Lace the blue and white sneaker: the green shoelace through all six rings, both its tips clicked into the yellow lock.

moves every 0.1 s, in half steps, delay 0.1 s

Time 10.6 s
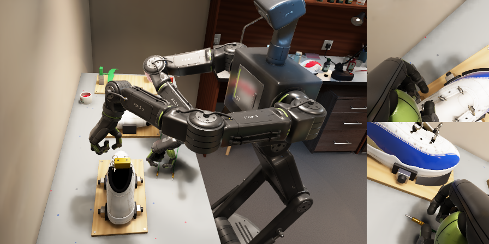C534 R500703463496598482400497502007t517531606i518562607m506543574r490540566l479539560e487632531 L459666439537593497591464521005t518468606i518438608m507456574r490460566l478461559e526610400

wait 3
R504496502 L504496500
hold
hold
L503496499
R503498499
hold
Le499528506
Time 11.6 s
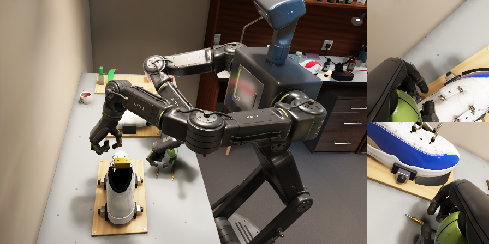C534 R500703463496598482400497502007t517531606i518562607m506543574r490540566l479539560e487632531 L459666439537593497591465521005t518468606i518438608m507456574r490460566l478461559e526610400

Le500554504
L504500500e500562509
L504500500e500554513
Le498550520
Le501552523
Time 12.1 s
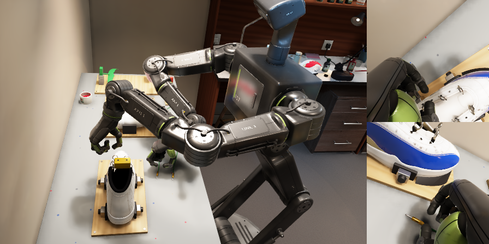C534 R500703463496598482400497502007t517531606i518562607m506543574r490540566l479539560e487632531 L459666439537593497591465521005t518468606i518438608m507456574r490460566l478461559e526622401

Le500552530
Le499544531
Le500540534
L504498502e500538538
L504498502498502499500e502536542
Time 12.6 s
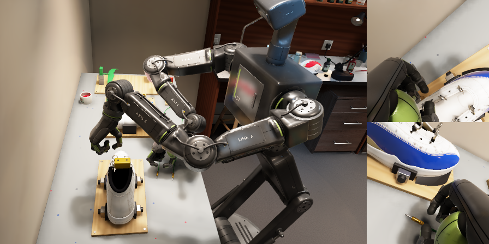C534 R500703463496598482400497502007t517531606i518562607m506543574r490540566l479539560e487632531 L459666439537593497591465521005t518468606i518438608m507456574r490460566l478461559e526635408

Le501530544
Le502522533
hold
hold
hold
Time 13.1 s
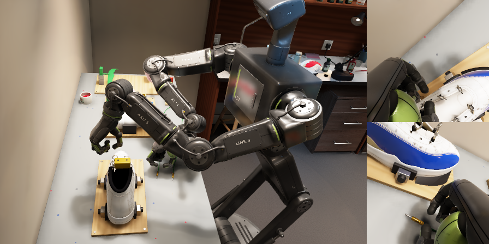C534 R500703463496598482400497502007t517531606i518562607m506543574r490540566l479539560e487632531 L459666439537593496591464521005t518468606i518438608m507456574r490460566l478461559e527642417

R498506499500502500500
R494516499
R493524501501502498500
R493528501
R496524498
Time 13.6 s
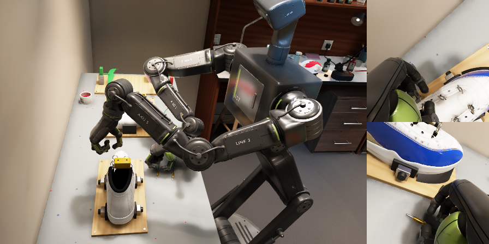C534 R498707463497598483400498503007t517531606i518562607m506543574r490540566l479539560e487634531 L459666439537593496591464521005t518468606i518438608m507456574r490460566l478461559e527642417

R501516498
R503510499
Re500498496
hold
hold
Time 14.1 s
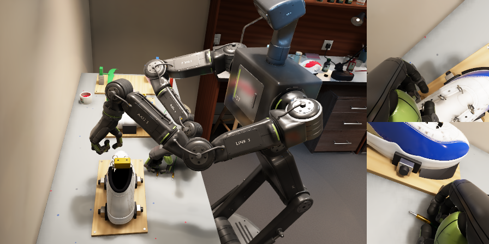C534 R498711463497598483400498503007t517531606i518562607m506543574r490540566l479539560e488636531 L459666439537593496591464521005t518468606i518438608m507456574r490460566l478461559e527642417

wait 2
R501500498
hold
R503500499
R503500499
R503502499
Rt500505500i500496501
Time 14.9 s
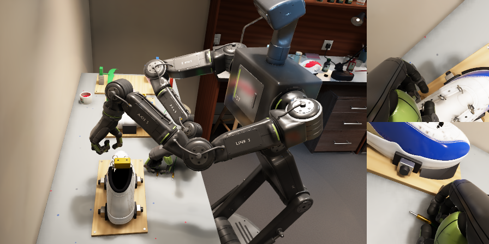C534 R498711463497598483400498503007t517531606i518562607m506543574r490540566l479539560e488636531 L459666439537593496591464521005t518468606i518438608m507456574r490460566l478461559e527642417

hold
R500500500i500495500
Ri500494499
Rt500501500
Rt500496500i501495500
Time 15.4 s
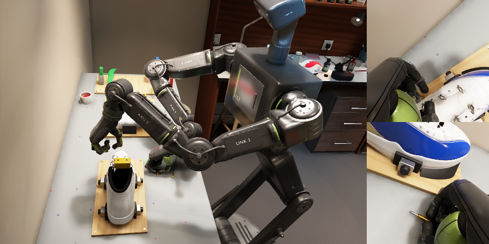C534 R498711463497598483400498503000t517536606i519556608m506543574r490540566l479539560e488636531 L459666439537593496591464521005t518468606i518438608m507456574r490460566l478461559e527642417

Rt500497500
Rt500500499i500498499m500500499r500500499
Rt500503499i500498498m500500497r500500497l501500497
hold
R503500499t500504500i500497499m500500497r500500497
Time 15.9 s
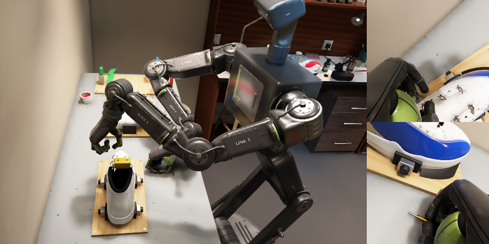C534 R498712463497598483400498503000t518535605i519553607m506543573r490540564l479539558e488636531 L459666439537593496591464521005t518468606i518438608m507456574r490460566l478461559e527642417

Rm500500497r500500497l500500497
R503502499m500500497
Ri501497498m500500497r500500497
Rt501503499m500500497r500500497l500501498
Rm500500497
hold
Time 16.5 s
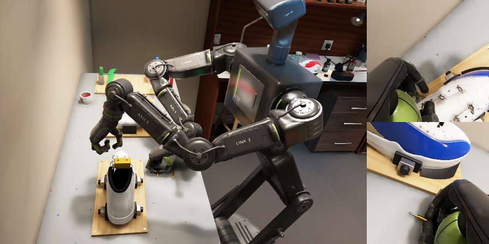C534 R498712463497598482400497503000t517536605i519553607m506543568r491540560l479539554e488637531 L459666439537593496591464521005t518468606i518438608m507456574r490460566l478461559e527642417

R503500499i500497499m500501498r499501499l500501499
hold
R501498498 L503498499
R503494499r500502499
R503488499
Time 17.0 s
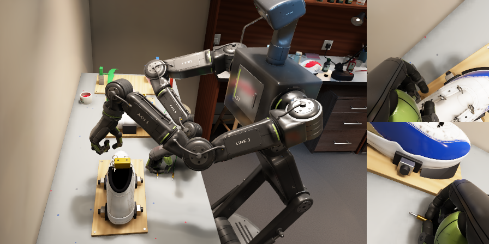C534 R498711463497598483400498503000t518536606i519553608m506544565r490541558l478541552e488637531 L459666439537593496591464521005t518468606i518438608m507456574r490460566l478461559e527642417

R502478501t500502499
R500468500t500501500i501498499m500500501r500500501l500500501
R500460500m500500502r500499502
R496452498i500498499l501499502e492468507 Le499492490
R489446499498498499500t500502499i500497499m500500502r500499502e491460513 L503500499501500503500
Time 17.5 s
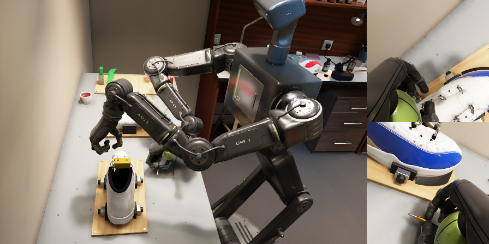C534 R497704463497598482400498503000t518536606i520553608m506544566r490542559l478541553e487634532 L459666439537593496591464521005t518468606i518438608m507456574r490460566l478461559e527642417

R479440497496496500500e491456525 L504500497500500504500e503500486
R465434497494496499500e492450536 L505504498499502506500e504504484
R450428496494494499500e495446547 L503504499498502508500e505504482
R438428496491492500500e499446556 L503506499500502509500
R425438496489490499500e504456559 L505508498499504511500e509508480
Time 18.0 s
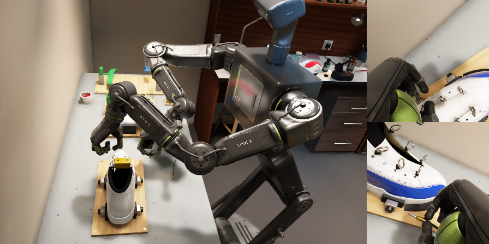C534 R487687462499597478400499499000t518536606i519553608m506544567r490541560l479540554e485621540 L459667439532595495593470520005t518468606i518438608m507456574r490460566l478461559e528642412

R414456494488490498500e508470557 L505508496498504512500e512508474
R414480494487490500500e509488546 L504508497498502512500e511508476
R418506496487490500500e509506534 L504510497499502511500e509508480
R431524497489492499500 L504508497500504509500e508506481
R449530497491494500500t500503498 L504504497501502507500e507500483
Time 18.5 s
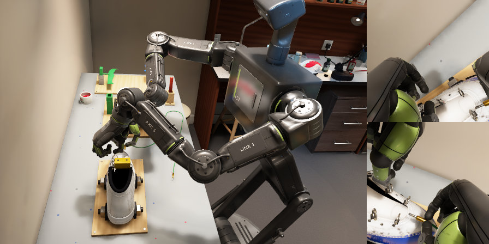C534 R464681460503594466400500490000t518536606i519553608m506544567r490541560l479540554e487614553 L459670438522597492596480518005t518468606i518438608m507456574r490460566l478461559e531645406

R471526498t500504498 L504502497500502504500
R488514498497498501500t500505498i500496498m500500499r500501499l500501499 L504498497e501492489
R497506496i501496498 Le498490492
Rt501503499i501497498
Rm500500501
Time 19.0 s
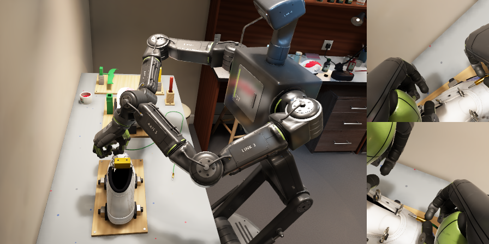C534 R458686460504593463401500487000t517536606i519553609m506544567r490542559l479541554e488618554 L459671438519598492597483516005t518468606i518438608m507456574r490460566l478461559e532644402

Rr500499501l500499501
Rt500503499
L503498499
hold
R504498497
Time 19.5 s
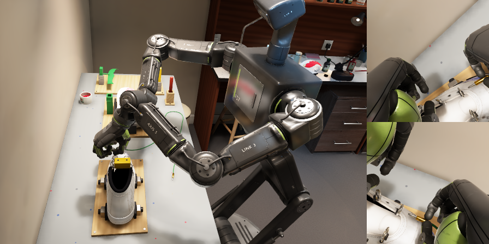C534 R458686460504593463401499487000t518536607i519553608m506544567r490541560l478540555e488618554 L459671438519598492597483516005t518468606i518438608m507456574r490460566l478461559e532644402

hold
hold
hold
R505498496492502498500 L502506505499498493500
R506498489486502497500 L500514512500494484500
R506500485480502498500 L498520520499492477500
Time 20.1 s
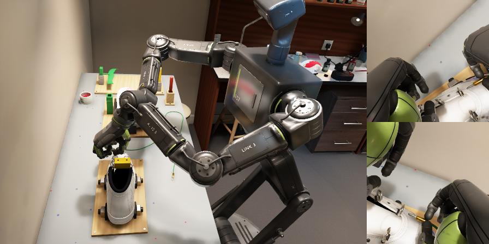C534 R458686459505592461401500488000t518536607i519553608m506544567r490541560l478540555e488619555 L459672438521597492597480517005t518468606i518438608m507456574r490460566l478461559e531644404

R505500482477504497500 L500526525499492472500e473470549
R506500481480504496500 L502526522500492475500e475464541
R504496480483504498500 L504520514499494481500e481468531
R507496479485502499500 L506516506500496488500e490482518
R508496481487502500500 L508512502e498494504
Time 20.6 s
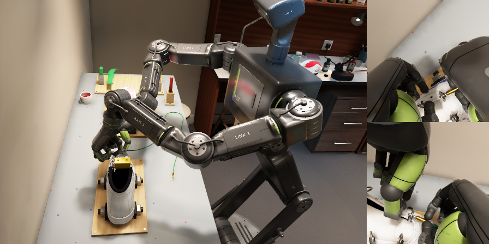C534 R459686454506583445400501491000t518536607i519553608m506544567r490541560l478540555e489625556 L459679444543590493588459524005t518468606i518438608m507456574r490460566l478461559e526636414

R505494487491502500500 L506506501e499494497
R504496493494502499500 L504502500e499494497
R502498496
hold
L504498497
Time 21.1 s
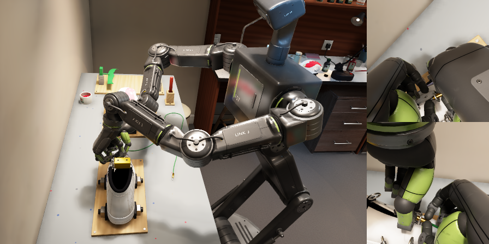C534 R460685451506578438400501493000t518536607i519553608m506544567r490541560l478540555e490628556 L460681445545589493587458524005t518468606i518438608m507456574r490460566l478461559e525635414

hold
Lt500495500i501505500
L504500500
L505502498e499494497
Li500505500e498490495
